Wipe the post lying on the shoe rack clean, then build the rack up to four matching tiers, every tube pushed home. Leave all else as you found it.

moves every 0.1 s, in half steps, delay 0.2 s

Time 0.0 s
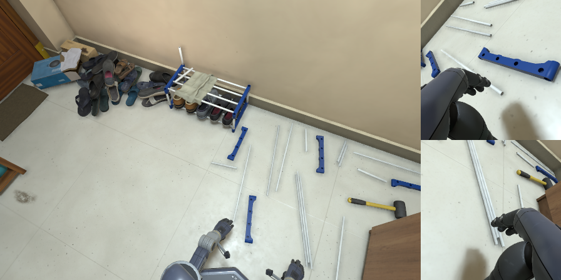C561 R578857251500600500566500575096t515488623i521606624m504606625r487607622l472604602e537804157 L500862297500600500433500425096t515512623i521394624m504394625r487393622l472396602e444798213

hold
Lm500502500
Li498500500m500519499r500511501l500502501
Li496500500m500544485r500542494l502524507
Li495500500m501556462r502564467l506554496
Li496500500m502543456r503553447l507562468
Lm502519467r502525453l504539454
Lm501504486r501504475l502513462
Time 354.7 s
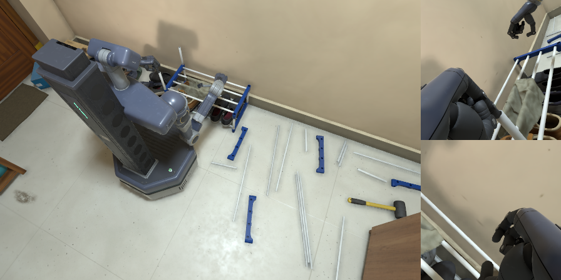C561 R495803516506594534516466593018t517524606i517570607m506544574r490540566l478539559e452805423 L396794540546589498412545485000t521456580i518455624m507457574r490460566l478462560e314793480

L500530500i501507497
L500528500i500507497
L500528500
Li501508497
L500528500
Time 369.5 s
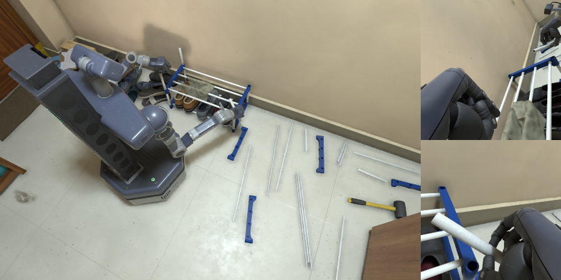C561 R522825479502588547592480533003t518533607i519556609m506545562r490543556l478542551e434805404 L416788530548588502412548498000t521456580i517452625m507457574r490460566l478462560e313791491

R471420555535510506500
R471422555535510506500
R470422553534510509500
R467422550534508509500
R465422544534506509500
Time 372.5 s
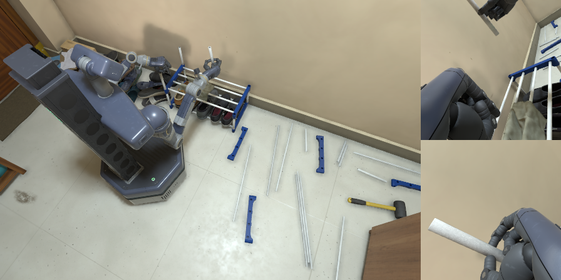C561 R488751517495500600600499505003t516533606i519556609m506545562r490543556l478542551e430803416 L417787530549587502413549498000t521456580i517452625m507457574r490460566l478462560e314791491

B544474485
B549471483
B551470482
B550471482
B545474484
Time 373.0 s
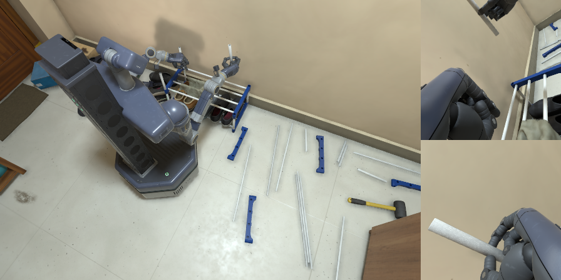C561 R518752521500500600600500500003t516533606i519557609m506545562r490543556l478542551e451803422 L447788537548588499412548503000t521456580i517452625m507457574r490460566l478462560e339791503

Rt503515490 B537479486
B527484490
B515491494
hold
hold
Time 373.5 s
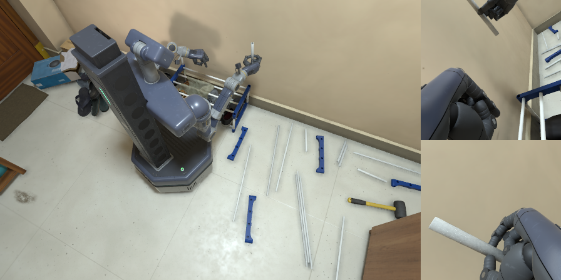C561 R545752522505500600600500495003t517533606i519557609m506545562r490543556l478542551e476803427 L476788542548588496413548507000t521456580i517452625m507457574r490460566l478462560e369791514

hold
hold
hold
hold
R491500504504496499500 L513510498500494503500
R478500514507490500500 L528524494501486504500
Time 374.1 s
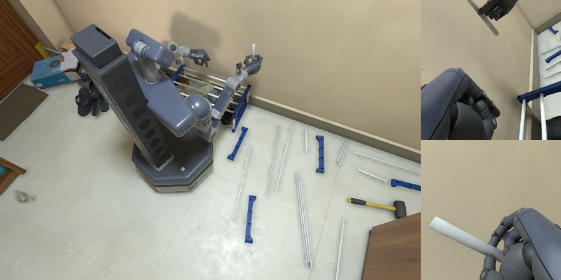C561 R545751522505500600600500495003t517533606i519557609m506545562r490543556l478542551e477803427 L476788542548588496413548508000t521456580i517452625m507457574r490460566l478462560e370791515

R464502525510480497500 L547542492499478506500
R453504531516474495500 L563556490499470508500
R451506532523476497500 L573566490498466511500
R455506527527478502500 L576568490498464511500
R468514517528486507500 L574568489498466511500
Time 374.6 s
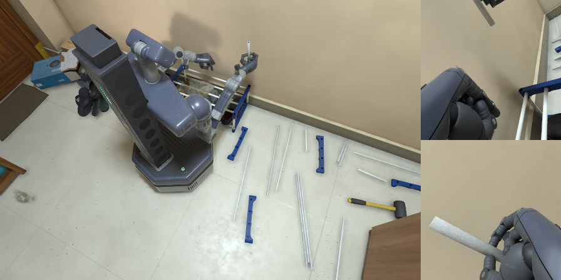C561 R538752527492492599600498508003t517533606i519557609m506545562r490543556l478542551e477803424 L486797541544590502410544493000t521456580i517452625m507457574r490460566l478462560e376795512

R484522505528494511500 L570562490500468510500
R499534498525502516500 L552546493500474507500
R514542492520510520500 L535530493501482504500
R517546490513514520500 L518516497501490502500
R520550487506514521500
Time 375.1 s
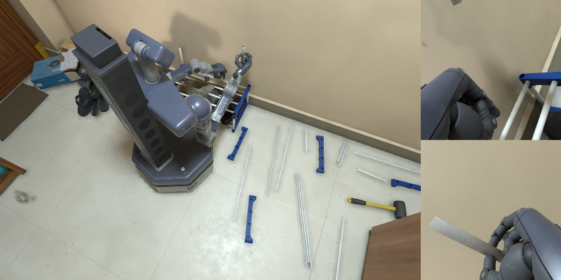C561 R531756531485466593599502517003t517533606i519557609m506545562r490543556l478542551e475805419 L504814539532594512412534466000t521456580i517452625m507457574r490460566l478462560e392799510

R522550486502514519500t503515491i504479484e457494510
R528562484499518521500e454492515 L500498500
R531578481494522525500e443486523
R527590479489522526500
R522594476486522528500
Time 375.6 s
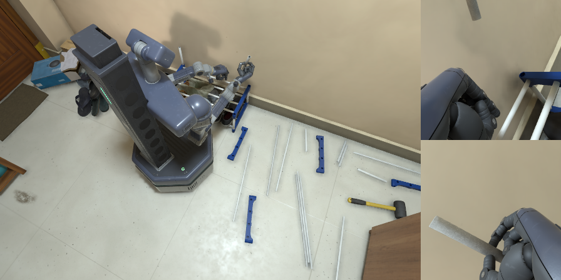C561 R538770527505460591598520504003t517533606i519557609m506545562r490543556l478542551e462803422 L506816539531594513414534462000t521456580i517452625m507457574r490460566l478462560e394799509

R520594477483520528500
R517592482482518526500
R521580494486514521500
R522564513490510513500
R527546529493506508500
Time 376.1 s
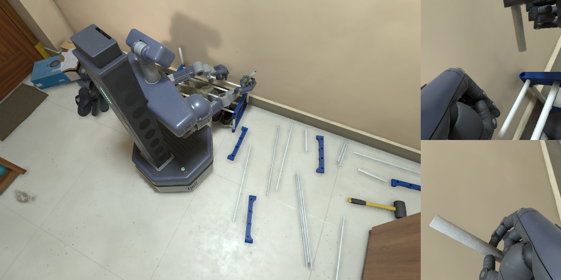C561 R545797521531477592588543481003t517533606i519557609m506545562r490543556l478542551e445796432 L506816539531594513414534462000t521456580i517452625m507457574r490460566l478462560e394799509

R527532545
R527526549
R528522547
R521516537
R514510525
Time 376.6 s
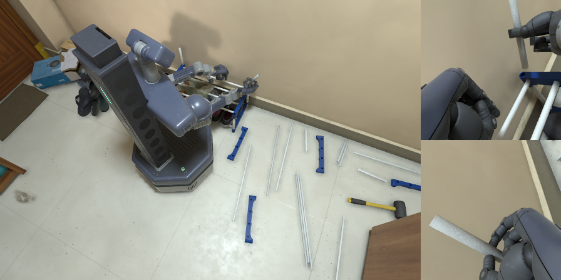C561 R552810531537484592584547475003t517533606i519557609m506545562r490543556l478542551e454794441 L506816539531594513414534462000t521456580i517452625m507457574r490460566l478462560e394799509

R508504514
hold
R500500500
R499500498
hold
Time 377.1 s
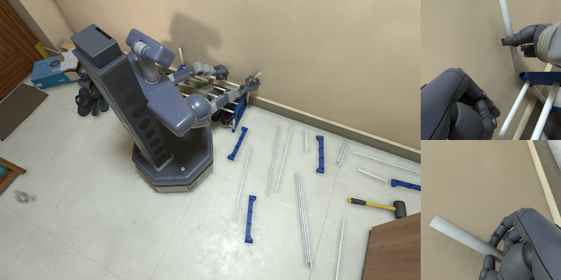C561 R556813537537484592584547475003t517533606i519557609m506545562r490543556l478542551e461794445 L506816539531594513414534462000t521456580i517452625m507457574r490460566l478462560e394799509

hold
R503506500
R506514501
R506518501
R506518501
R503514500
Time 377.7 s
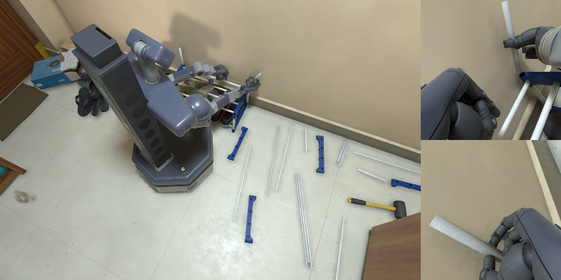C561 R556815537537484592584548474003t517533606i519557609m506545562r490543556l478542551e462794445 L506816539531594513414534462000t521456580i517452625m507457574r490460566l478462560e394799509

R500508500
R500504500
R502500499
R502498496
R504498495
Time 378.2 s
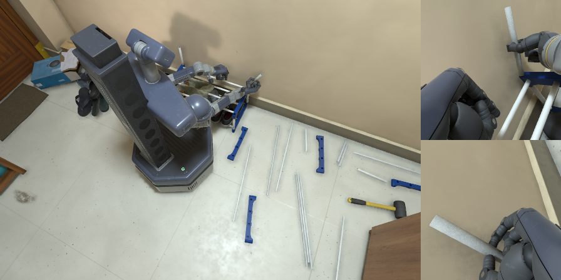C561 R557819538537484592584547475003t517533606i519557609m506545562r490543556l478542551e465795444 L506816539531594513414534462000t521456580i517452625m507457574r490460566l478462560e394799509

R505500496
R505500496499502498500
R497500500495502494500
R492496506490500487500
R489494508489500486500
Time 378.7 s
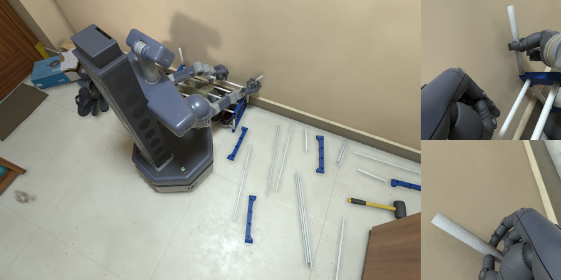C561 R558819537537484591584546473003t518533606i519556608m506545562r490543556l478542551e466795444 L506816539531594513414534462000t521456580i517452625m507457574r490460566l478462560e394799509

R490494507488500484500
R489494508488500484500
R489496508488500484500
R487496510488500484500
R489494508488500484500
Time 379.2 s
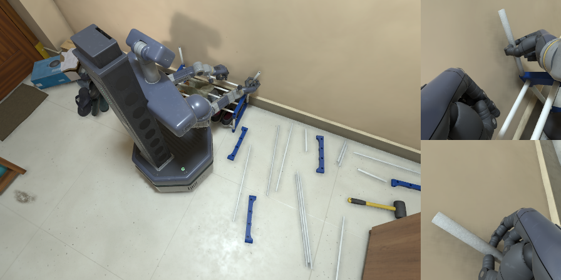C561 R555818539535489593590531469003t518533606i519556608m506545562r490543556l478542551e466795445 L506816539531594513414534462000t521456580i517452625m507457574r490460566l478462560e394799509

R486496508489500486500
R486498508489500486500
R487496510488500484500
R489496508488500487500
R492498506493500490500
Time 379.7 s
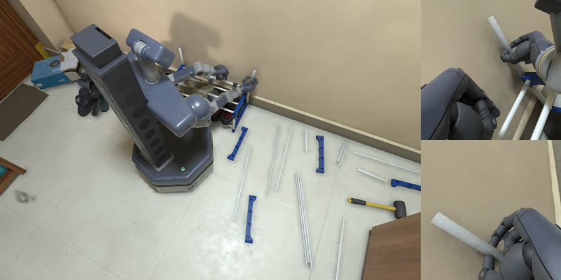C561 R552817542534495594593513466003t518533606i519557608m506545562r490543556l478542551e465794446 L506816539531594513414534462000t521456580i517452625m507457574r490460566l478462560e394799509

R495500504496500495500
hold
R497504500
hold
hold
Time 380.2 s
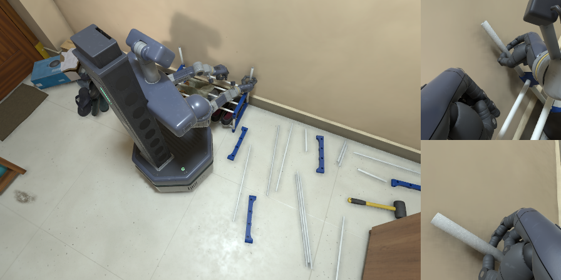C561 R550818543534498594594506466003t518533606i519556608m506545562r490543556l478542551e466793447 L506816539531594513414534462000t521456580i517452625m507457574r490460566l478462560e394799509

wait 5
R499502498500500500500 L512486499499494498500
L528472497500486497500
R497502500500500497500 L548456494502476496500
R496500501499500496500 L562442493501470494500
L572432493501466492500
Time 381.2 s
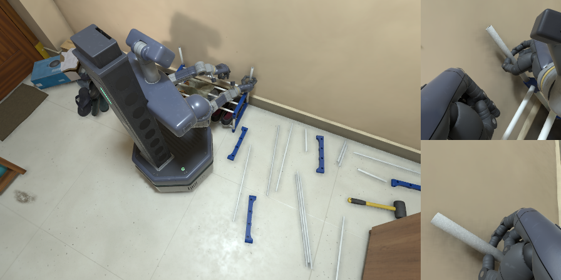C561 R550818543534498594594505466003t518533606i519556608m506545562r490543556l478542551e466793447 L510812538531594516417535456000t521456580i517452625m507457574r490460566l478462560e397798510

R496500498 L574428492503464490500e601456531
R499498498502500499500 L576426490503462490500
L575426493501462492500
L572432493501466492500
L566442495501470492500
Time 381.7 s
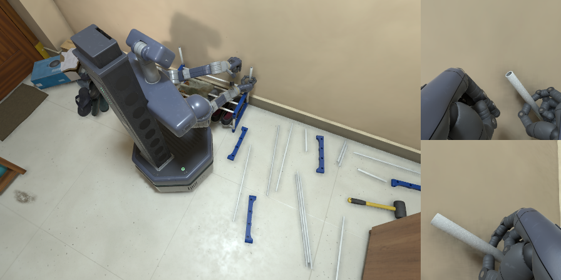C561 R549817543534498594594503466003t518533606i519557608m506545562r490543556l478542551e466794447 L531794537530591527439540432000t521456580i517452625m507457574r490460566l478462560e423788518

L554470505501476492500
Rt501515491i505478483 L540498513501484494500
L522514516
L511518514
R499500498 L503512508
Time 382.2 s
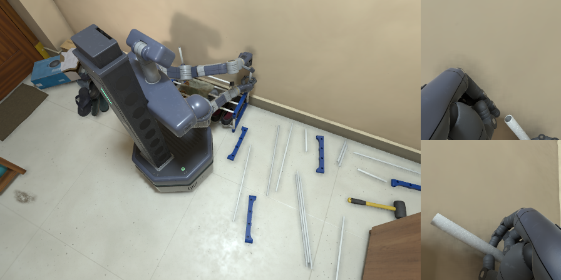C561 R549817543534497594594503466003t518533606i519556608m506545562r490543556l478542551e466794447 L546785539529590534458544420000t521456580i517452625m507457574r490460566l478462560e445775514

hold
hold
hold
hold
L502508499
L505516496
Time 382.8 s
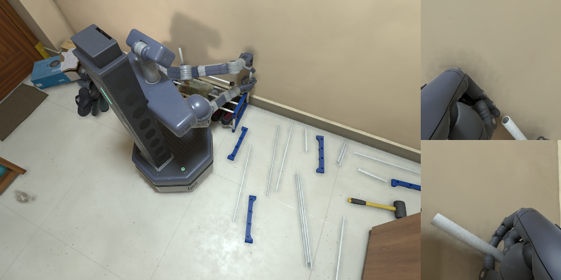C561 R549817543534497594594503466003t518533606i518556608m506545562r490543556l478542551e466794447 L546787540529589534458544420000t521456580i517452625m507457574r490460566l478462560e445775514

L503518498
L499516498
L497512500
L499510498
hold
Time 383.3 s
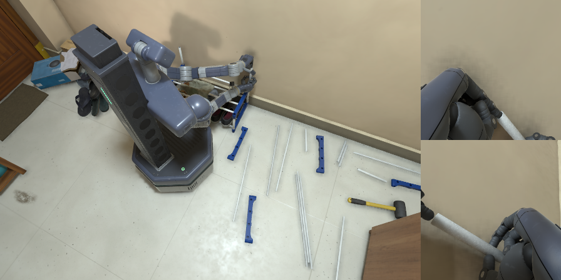C561 R549817543534497594594503466003t518533606i518556608m506545562r490543556l478542551e466794447 L547791540529589534458544421000t521456580i517452625m507457574r490460566l478462560e445776513

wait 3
Rt501514494i505480485 L498508501
Rt500506497i502490494 L498510501
Rt500499500i500499500 L496510501
R499502498t500498500i500501500 L496510501
R496502491t500497501i500502500 L497510502i500502499
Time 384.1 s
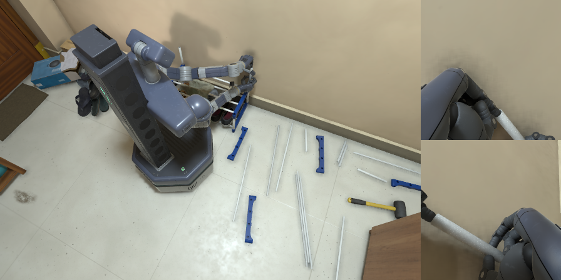C561 R550817543534497594594503466004t518532607i518557609m506545562r490543556l478542551e466794447 L547792540530589534458545421000t521456580i517451625m507457574r490460566l478462560e444776513

R494502482t500496500i500503499 L497510502
R489500468t499492499i499512498m500499504r500499502l500499502 L495514504
R485498456499500498500t499492500m500499506r500498506l500499503 L496518501i500501500
R481498454496498498500t499497499r500499505l501497504 L494522499
R480496457494496495500m500500506r500499503l501499505e472516453 L494524499i499500500
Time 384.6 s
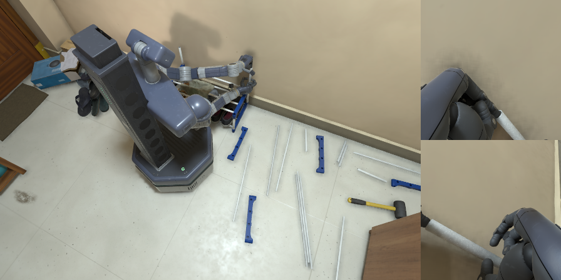C561 R548818538534498594594503466015t517525607i518565608m506545564r490542557l478541552e463796443 L547792540530589534458545421000t521456580i517453624m507457574r490460566l478462560e444776513

R481494469488492491500m500500505r500498504l500500503 L493528500
R481490479480488487500m500499505l500500503 L491532502
R481488484475484484500i500499500 L493534500i500505498
R482486489474482482500r500500502 L494536502i501506498
R480486490472484483500m500500501l500500501 L494538502i501507498
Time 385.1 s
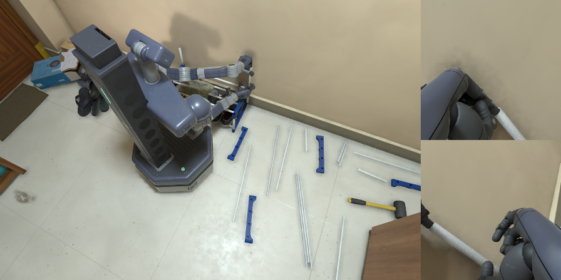C561 R542816529527507596596491473018t517524606i517571607m506544573r490539564l478539558e457800430 L546792540531588535459546421000t521456580i516448626m507457574r490460566l478462560e443777513

R478488491472484483500 L494540502i501511497
R480488493472482483500r500501501 L494542502i502512496
R481486492472482483500 L495546504i502513496e497502502
R480486490474482482500 L494548502i502514495
R481488492474482482500 Li503516495
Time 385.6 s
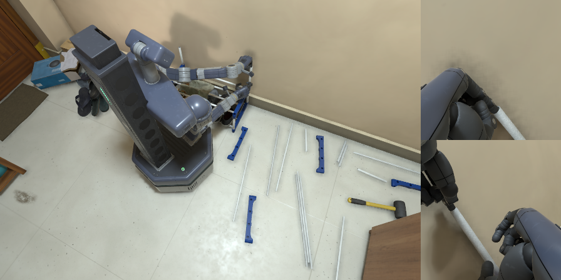C561 R536813526514529595596471494018t517524606i517570607m506543574r490540566l478539559e455802421 L546792540532588536459547422000t521456580i516444627m507457574r490460566l478462560e442778513

R481488492472484483500 L492548503i503517494
R481490492471484482500 Li503518494
R488488487472482483500 Li503518493
R500488480472482483500 Li503516494
R514488472472482483500 Li503517493
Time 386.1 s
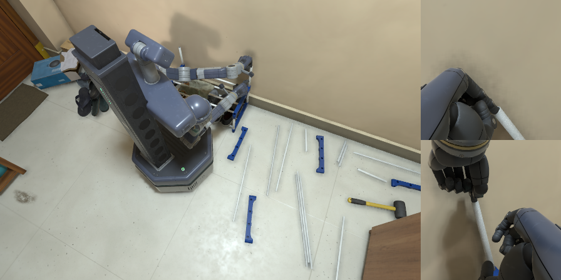C561 R530810523507551586588457519018t517524606i517570607m506543574r490540566l478539559e453803417 L546792540533587536459548422000t521456580i516447626m507457574r490460566l478462560e442777514

R523488465472484483500
R527490459472484483500 Li499516493
R526490458472482483500 Li496518492
R527488459474482482500 Li497517493
R527488459474482482500 L494552502i503517493
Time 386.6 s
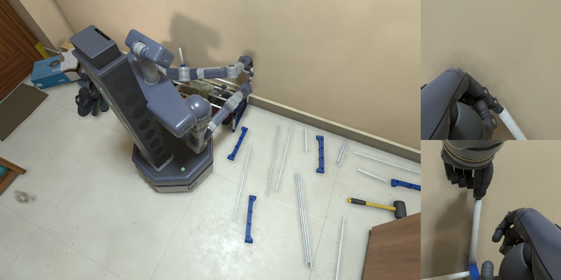C561 R535808513504572570575452545018t517524606i517570607m506543574r490540566l478539559e463805411 L546792540533587536460548422000t521456580i519448626m507457574r490460566l478462560e442777514

R527488459472482483500 Li504519492
R528490461471482482500 Li504517493
R528490461471484482500 Li504516492
R527490459472484483500
R527490462474484485500 Li504515493
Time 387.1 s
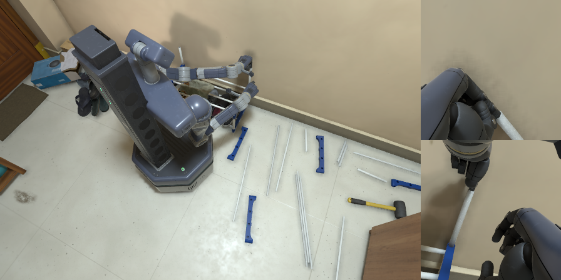C561 R543805501508586550557455568018t517524606i517570607m506543574r490540566l478539559e464804420 L546792540533587536459548422000t521457580i518455624m507457574r490460566l478462560e442777514

R525494466476484485500 Li503513494
R518496474482488489500 Li503512494
R511496482487494492500
R507498492492496496500 Li503513494
Li503513494
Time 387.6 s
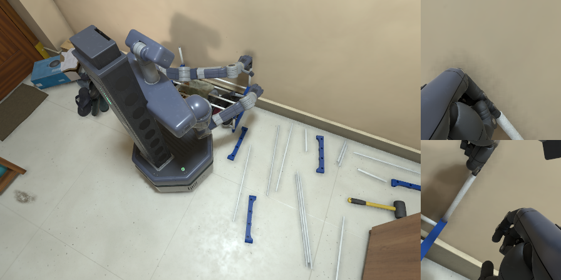C561 R549802491515593533542464583018t517524606i517570607m506543574r490540566l478539559e470802431 L546792540533587536459547422000t521456580i517453624m507457574r490460566l478462560e443777514

hold
hold
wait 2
R500504503
R500506503
hold
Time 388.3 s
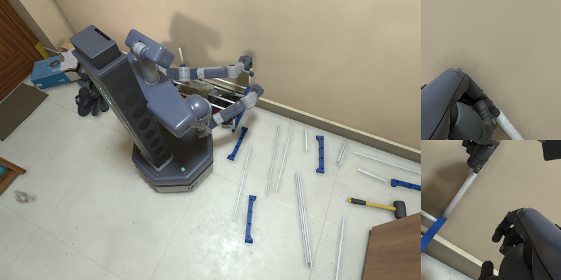C561 R549802490515594531541466585018t517524606i517570607m506543574r490540566l478539559e471801432 L546792540533587536459548422000t521456580i517451625m507457574r490460566l478462560e442777514

Li503515493
R501502502 Li504516493
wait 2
L495544504
L498528504
L500518503
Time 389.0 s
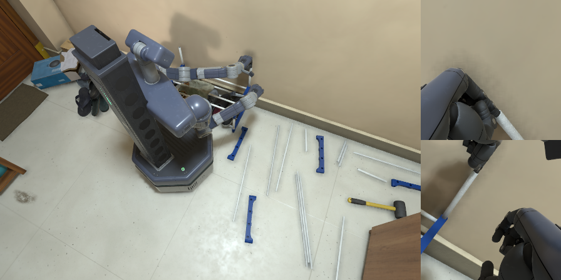C561 R549803491515594531541466585018t517524606i517570607m506543574r490540566l478539559e470801432 L546792540532587536459548422000t521456580i517452625m507457574r490460566l478462560e442777514

L500514503
L498512501i503510495
Li503509495
L496516498
L493524498
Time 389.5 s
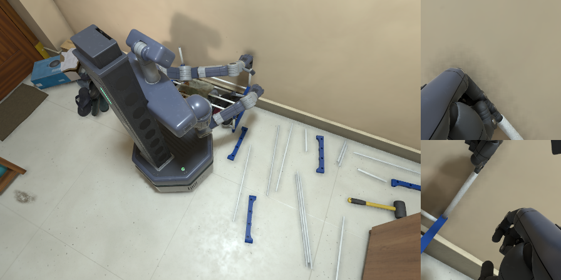C561 R549803491515594530541466585018t517524606i517570607m506543574r490540566l478539559e470801432 L547791541530589535458545421000t521457580i519460621m507457574r490460566l478462560e444776514

L493530498i501505497
L492536499i501504498
L492542499i500502499
L492546499i500502499
L493548500i500503499
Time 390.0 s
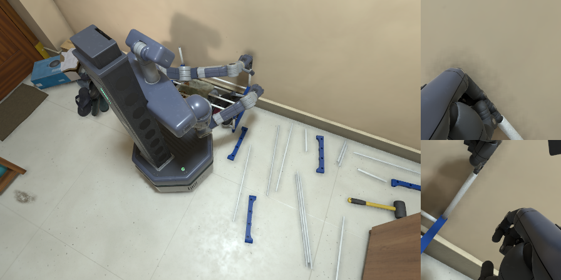C561 R549803491515594531541466585018t517524606i517570607m506543574r490540566l478539559e470801432 L546791540531588535459546421000t521456580i518459622m507457574r490460566l478462560e443776514

L491550502i500505498
L491552502i500506498
L492552503
Li500508497
hold
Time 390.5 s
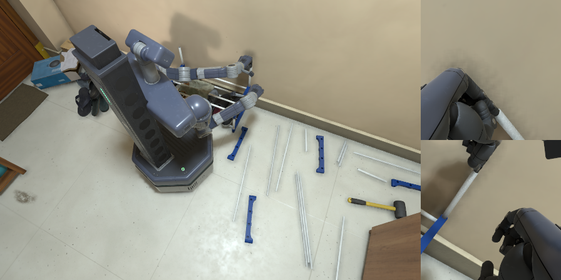C561 R549803491515594531541466585018t517524606i517570607m506543574r490540566l478539559e470801432 L546792540532588536459547422000t521456580i517449625m507457574r490460566l478462560e442777513

Li501512496
Li502516495
Li503517494
Li502515495
L494548502i502516494
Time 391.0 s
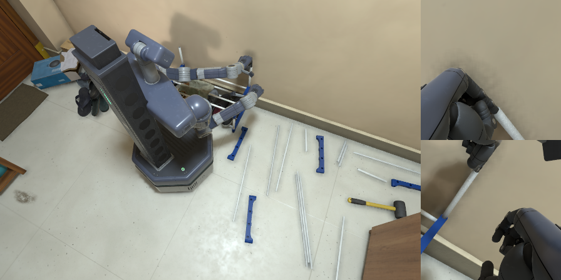C561 R549803491515594531541466585018t517524606i517570607m506543574r490540566l478539559e470801432 L546792540533587536459548422000t521456580i516446626m507457574r490460566l478462560e442778513

L496536501i503516494
L496524501i503517494
L498518501i503516494
L501514502i503515494
L498514501
Li502509496
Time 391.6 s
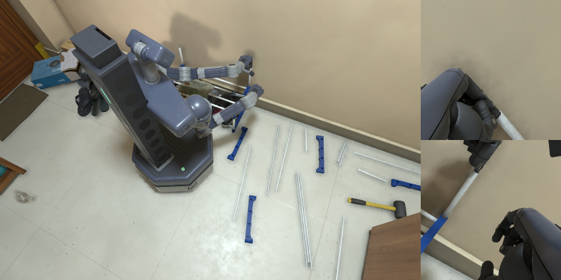C561 R549803491515594531541466585018t517524606i517570607m506543574r490540566l478539559e470801432 L546792540531588535459546421000t521456580i518454624m507457574r490460566l478462560e443777513

L494522499
L493530498i501507497
L492536499i501507497
L490542500i501506497
L490546500i501506497
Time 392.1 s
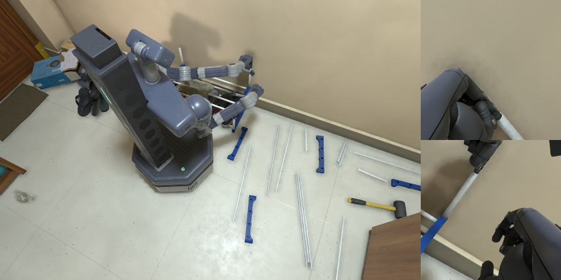C561 R549803491515594531541466585018t517524606i517570607m506543574r490540566l478539559e470801432 L546792540531588535459546421000t521457581i518457623m507457574r490460566l478462560e443777513

L490548500i501507497
L491552502i502509496
L494554502i502511496
L494556502i502513495
L491558502
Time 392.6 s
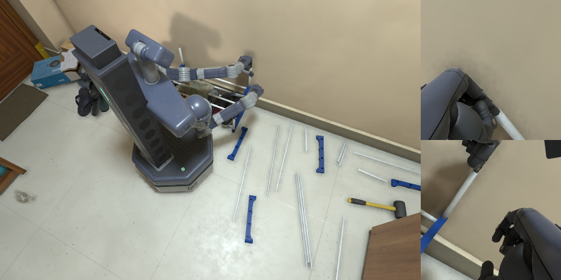C561 R549803491515594531541466585018t517524606i517570607m506543574r490540566l478539559e470801432 L546792540532588536459547422000t521456580i517449626m507457574r490460566l478462560e442778513

Li502516494
L492556503
hold
Li503518493
Li503519493
hold
L497546502i503520492
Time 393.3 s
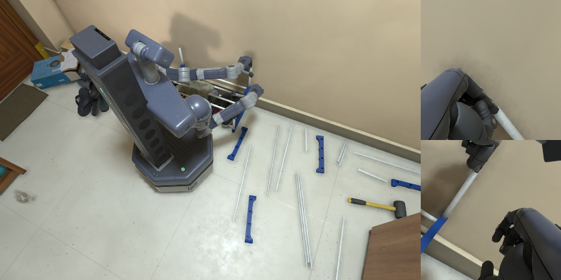C561 R549803491515594531541466585018t517524606i517570607m506543574r490540566l478539559e470801432 L546792539533587537459548422000t521456580i516446626m507457574r490460566l478462560e442778513

L501532502i497519492
L504522499i498518492
L503510500i503516492
L500512500i504512494
Li503510495
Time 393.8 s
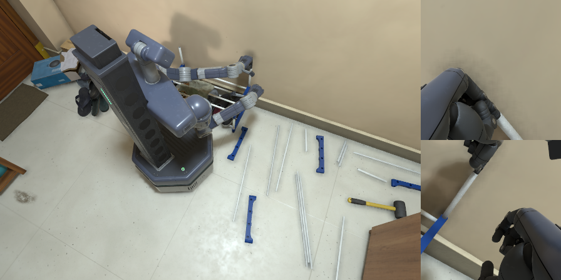C561 R549803491515594531541466585018t517524606i517570607m506543574r490540566l478539559e470801432 L547792540531588535459546421000t521456580i518456623m507457574r490460566l478462560e444777513

L496522498i503508495
L493530498i503507496
L490538497i502506497
L490544497i501503499e491508502
L490550500i500503499
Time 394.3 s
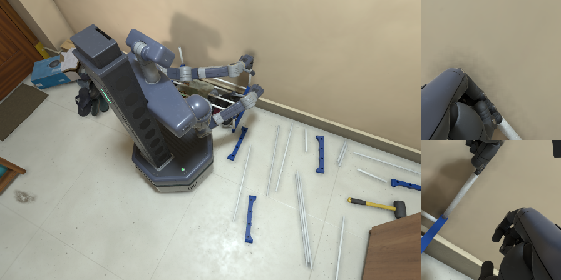C561 R549803491515594531541466585018t517524606i517570607m506543574r490540566l478539559e470801432 L547791540531589535459545421000t521456580i519462620m507457574r490460566l478462560e444776513

L490554500i501506497
L490554500i501508497
L491556502i501508497
L492558503i501512495
L492560503
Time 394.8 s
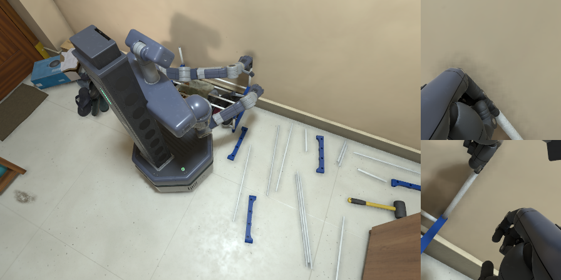C561 R549803491515594531541466585018t517524606i517570607m506543574r490540566l478539559e470801432 L546792539532588536459547422000t521456580i517450625m507457574r490460566l478462560e443777513

Li502514495
Li503519493
L492558503i504521492
hold
Li503519493
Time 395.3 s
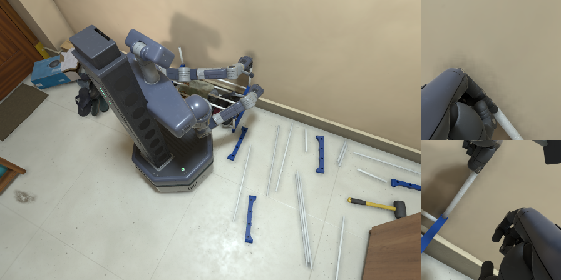C561 R549803491515594531541466585018t517524606i517570607m506543574r490540566l478539559e470801432 L547793539533587537459548422000t521456580i516445626m507457574r490460566l478462560e442777513

hold
L492554503i504519492
L493538508i505521492
L496524508i505522491
L498518507
L500516503i505515493
